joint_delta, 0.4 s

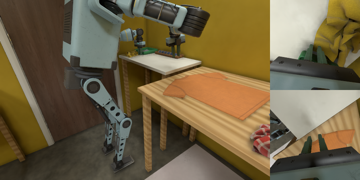R joints 76 51 -72 116 61 -87 -8, 447 -233 901, 18 1 -98, 92 -35 16, 23. L joints 54 29 -30 76 41 -99 -149, 534 324 814, 0 0 -100, -23 97 0, 16. Torso joints 475. Base. Camera -293 -889 1127, 46 77 -44, 84 -54 -6

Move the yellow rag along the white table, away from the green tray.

R501499500500500499500500 L499501500498500503498496 B500500500
